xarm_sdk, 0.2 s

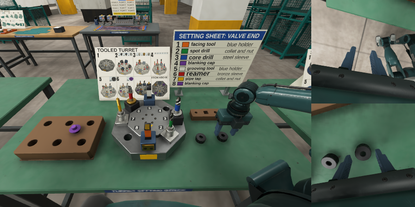R 329 -439 42, 0 0 -100, -36 -93 0, 59. L 353 367 215, 0 1 -100, -35 -94 0, 36. Base. Head -22 40. Camera 108 -32 505, 71 -28 -64, -37 -93 0
right.set_servo_cartesian([329.1, -438.9, 42.0, -179.9, 0.0, -21.1])
right.set_gripper_position(453)
left.set_servo_cartesian([353.4, 367.0, 215.2, -179.8, 0.3, -20.4])
left.set_gripper_position(278)
base.move(0.0, 0.0, 0.0)
head.move(-21.9, 40.2)

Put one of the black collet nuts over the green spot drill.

right.set_servo_cartesian([329.1, -439.1, 24.1, -179.9, -0.1, -21.1])
left.set_servo_cartesian([353.2, 367.3, 215.1, -179.8, 0.3, -20.4])
base.move(-0.2, -0.1, 0.0)
